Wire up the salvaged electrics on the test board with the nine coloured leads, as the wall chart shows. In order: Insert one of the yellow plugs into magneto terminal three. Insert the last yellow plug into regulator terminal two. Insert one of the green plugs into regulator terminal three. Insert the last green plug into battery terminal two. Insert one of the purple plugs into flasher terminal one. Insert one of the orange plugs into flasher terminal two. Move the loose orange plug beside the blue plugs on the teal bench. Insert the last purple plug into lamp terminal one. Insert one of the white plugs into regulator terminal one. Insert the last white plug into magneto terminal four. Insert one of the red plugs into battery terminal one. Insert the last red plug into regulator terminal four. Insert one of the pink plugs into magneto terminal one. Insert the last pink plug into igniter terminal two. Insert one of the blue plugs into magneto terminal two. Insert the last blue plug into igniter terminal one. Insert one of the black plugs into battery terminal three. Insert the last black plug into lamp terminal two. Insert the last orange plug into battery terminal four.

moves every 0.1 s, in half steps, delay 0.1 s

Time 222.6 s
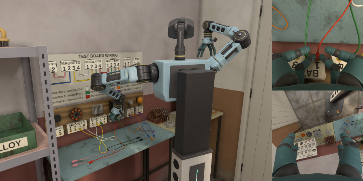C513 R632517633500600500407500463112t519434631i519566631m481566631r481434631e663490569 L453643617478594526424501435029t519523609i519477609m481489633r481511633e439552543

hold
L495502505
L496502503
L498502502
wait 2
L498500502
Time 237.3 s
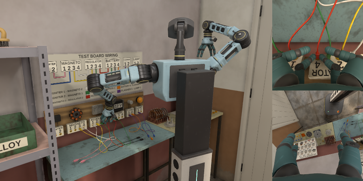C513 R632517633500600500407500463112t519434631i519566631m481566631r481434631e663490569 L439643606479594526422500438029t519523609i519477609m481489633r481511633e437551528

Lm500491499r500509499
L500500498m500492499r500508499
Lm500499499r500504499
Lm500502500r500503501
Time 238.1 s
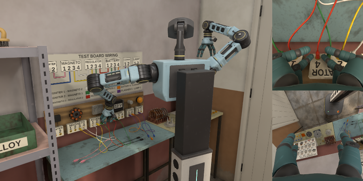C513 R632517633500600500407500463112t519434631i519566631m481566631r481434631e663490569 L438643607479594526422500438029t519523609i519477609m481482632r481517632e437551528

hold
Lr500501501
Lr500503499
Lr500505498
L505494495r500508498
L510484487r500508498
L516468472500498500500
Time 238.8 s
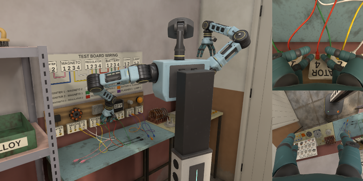C513 R632517633500600500407500463112t519434631i519566631m481566631r481434631e663490569 L439642607479594526422500438029t519523609i519477609m481482632r481519631e437550528

L523454448500496500500r500504500
L514452423500488500500r500499501
L495464399500474500500r500496501
L475480384500460500500m500500499r500495500
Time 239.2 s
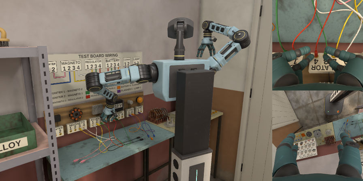C513 R632517633500600500407500463112t519434631i519566631m481566631r481434631e663490569 L441637600479594526423500436029t519523609i519477609m481482632r481523631e437547521

L461492380500448500500
L456498386500440500500r500498500
L453502393500434500500
L454504399500430500500
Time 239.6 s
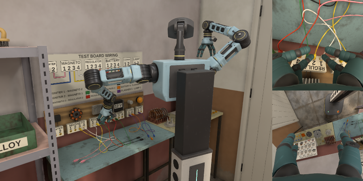C513 R632517633500600500407500463112t519434631i519566631m481566631r481434631e663490569 L436634582473594520441501419029t519523609i519477609m481482631r481519631e439542508

L454504403500428502500
L454502405498426502500e515486462
L453502409498426502500e514488466
L453502411500426500500e514492468
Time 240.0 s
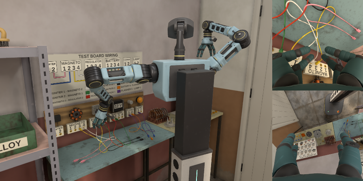C513 R632517633500600500407500463112t519434631i519566631m481566631r481434631e663490569 L428635566467594509476501403029t519523609i519477609m481482631r481519631e442538500

L453502411500426500500e516490472
L451504409500426502500e513490473
L447506407498426502500e513492475
L445510406498428502500
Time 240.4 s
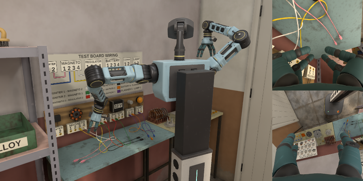C513 R632517633500600500407500463112t519434631i519566631m481566631r481434631e663490569 L420636552467594495517501401029t519523609i519477609m481482631r481518631e444536495

L444522404498430500500
L445542408500434500500
L450568417500438500500
L460586434500448502500
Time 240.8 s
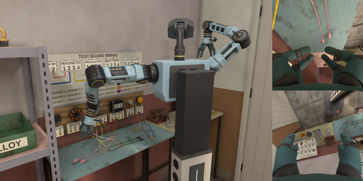C513 R632517633500600500407500463112t519434631i519566631m481566631r481434631e663490569 L411640535472594481557500418029t519523609i519477609m481482631r481518631e445536494

L473594458498460502500
L486584480498474502500
L495566491
L500542498
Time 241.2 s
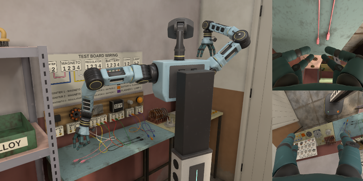C513 R631517633500600500407500463112t519434631i519566631m481566631r481434631e663490569 L406654528477594474573499432029t519523609i519477609m481482631r481518631e440542503

L502522498
L502510500
hold
hold
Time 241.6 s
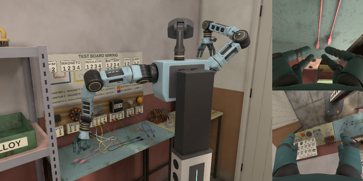C513 R632517633500600500407500463112t519434631i519566631m481566631r481434631e663490569 L406659528477594474574500433029t519523609i519477609m481482631r481518631e440544506

hold
hold
L502502498
L500508498502502500500
L501518496502508500500
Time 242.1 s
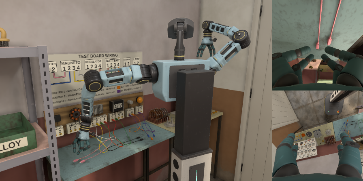C513 R632517633500600500407500463112t519434631i519566631m481566631r481434631e663490569 L406659528477594474574500433029t519523609i519477609m481482631r481518631e440544506

L501528496502512500500
L502538496500514500500
L502542498500512500500
L502542498500510500500
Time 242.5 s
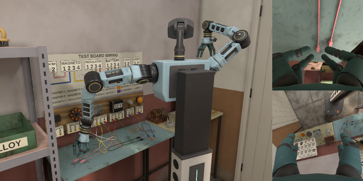C513 R632517633500600500407500463112t519434631i519566631m481566631r481434631e663490569 L406665528475594476569500428029t519523609i519477609m481482631r481518631e439546509

L500536500
L500528498
L500518498
hold
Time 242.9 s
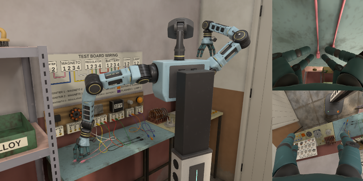C513 R632517633500600500407500463112t519434631i519566631m481566631r481434631e663490569 L406670528475594477568500426029t519523609i519477609m481482631r481518631e438549513

L502504500
hold
hold
hold
Lm500508500r500492500
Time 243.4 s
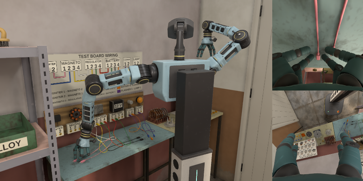C513 R632517633500600500407500463112t519434631i519566631m481566631r481434631e663490569 L406671528474594477567500426029t519523609i519477609m481482631r481518631e438550513

Lm500510500r500490500
hold
Lr500494500
L500500498m500508498r500490498
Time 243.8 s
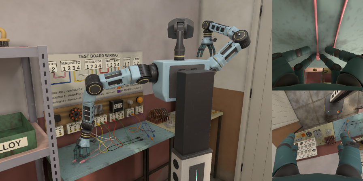C513 R632517633500600500407500463112t519434631i519566631m481566631r481434631e663490569 L406670528474594477567500426029t519523609i519477609m481488632r481513632e438550513

L500500498m500511497r500486496
Lm500515496r500484495
Lm500516494r500483493
Lm500518492r500482492
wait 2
L500488498
L500474498500502500500
L500452502502514500500
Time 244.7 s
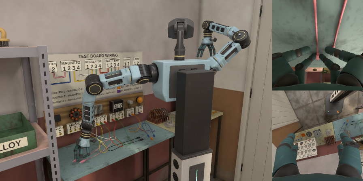C513 R632517633500600500407500463112t519434631i519566631m481566631r481434631e663490569 L406670528474594476567500426029t519523609i519477609m481489633r481511633e439549512

L499436506502530500500
L498428512500548502500
L496428516500562502500
L493434519500570502500
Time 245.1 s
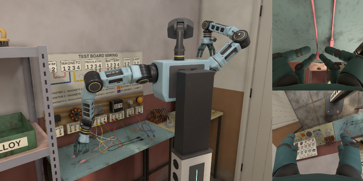C513 R632517633500600500407500463112t519434631i519566631m481566631r481434631e663490569 L405660529471594482554500416029t519523609i519477609m481489633r481511633e441542503

L491442521500574500500
L490448519500576500500e522470450
L489454521500576500500e524474457
L487456521500576500500
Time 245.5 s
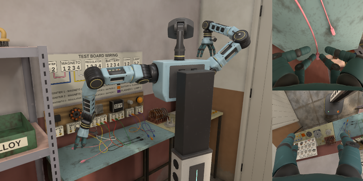C513 R632517633500600500407500463112t519434631i519566631m481566631r481434631e663490569 L404652532466594493522500402029t519523609i519477609m481489633r481511633e443538497

L485458520500576502500
L483460522500576502500
L481460526502576502500
L478460531502576500500
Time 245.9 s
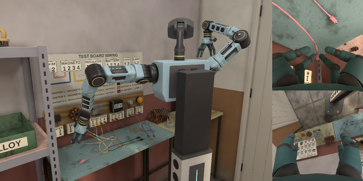C513 R632517633500600500407500463112t519434631i519566631m481566631r481434631e663490569 L401645536466594509476500403029t519523609i519477609m481489633r481511633e447533492

L475460537502576500500
L470464545500574502500e497492506
L469466554500570502500
L470474565500556502500
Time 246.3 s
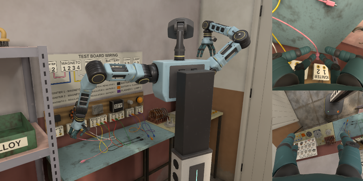C513 R632517633500600500407500463112t519434631i519566631m481566631r481434631e663490569 L397639543472594522439500421029t519523609i519477609m481489633r481511633e446531493

L473480569502540500500
L480488562
L488492547
L494496530500504502500
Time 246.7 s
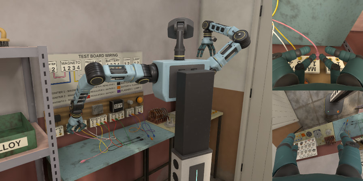C513 R632517633500600500407500463112t519434631i519566631m481566631r481434631e663490569 L393636553478594528424501435029t519523609i519477609m481489633r481511633e444534496

hold
hold
hold
hold
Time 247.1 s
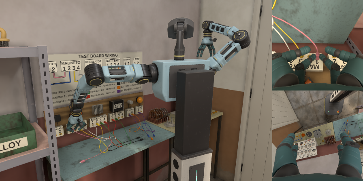C513 R632517633500600500407500463112t519434631i519566631m481566631r481434631e663490569 L392636556477593527423500436029t519523609i519477609m481489633r481511633e443534497

hold
L500504500
L500510502
L499516504
L499518506
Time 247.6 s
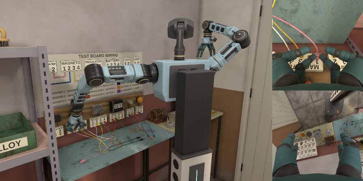C513 R632517633500600500407500463112t519434631i519566631m481566631r481434631e663490569 L392637556477593527423500436029t519523609i519477609m481489633r481511633e443535498

L497520508
L497520508
L495520509
L495516509500502498500
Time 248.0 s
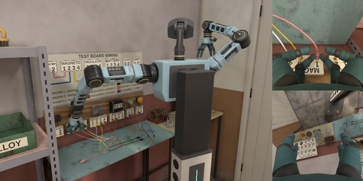C513 R632517633500600500407500463112t519434631i519566631m481566631r481434631e663490569 L392640557477593528423500436029t519523609i519477609m481489633r481511633e442537500

L493512511
L493506511
L493502511
L491500511
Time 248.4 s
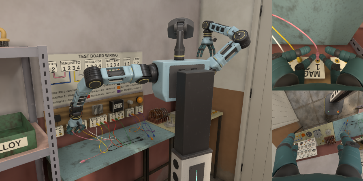C513 R632517633500600500407500463112t519434631i519566631m481566631r481434631e663490569 L391642559479594528422501437029t519523609i519477609m481489633r481511633e441539502

L493500511
L493500511
hold
L497498506
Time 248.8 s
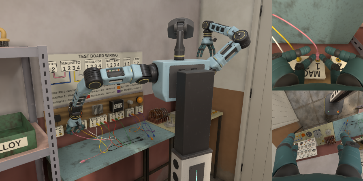C513 R632517633500600500407500463112t519434631i519566631m481566631r481434631e663490569 L389642561479594528422501437029t519523609i519477609m481489633r481511633e440540504

L498498504
hold
hold
hold
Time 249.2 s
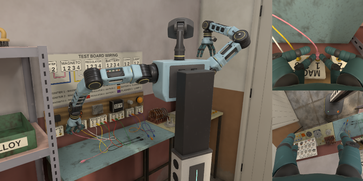C513 R632517633500600500407500463112t519434631i519566631m481566631r481434631e663490569 L388642561479594528422501437029t519523609i519477609m481489633r481511633e440540505

L497500506
L495502509
L490502513
L488502515
